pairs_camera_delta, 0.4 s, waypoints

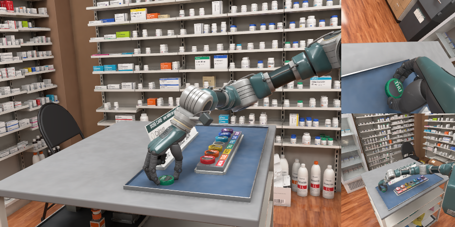R -14 172 934, 5 97 23, -94 12 -32, 39, tips 15 18 125, 24 73 126, 6 72 126, -10 40 66, -21 39 60. Base. Camera 379, -5 -98 -21

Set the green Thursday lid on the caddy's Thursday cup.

position x=+1 y=-4 z=+2 grip=-17 thumb thumb_x=+1 thumb_y=+10 thumb_z=-2 index index_x=+0 index_y=-4 index_z=+0 middle middle_x=+0 middle_y=-4 middle_z=-2 ring ring_x=+0 ring_y=+0 ring_z=-3 little little_x=+1 little_y=+0 little_z=-3
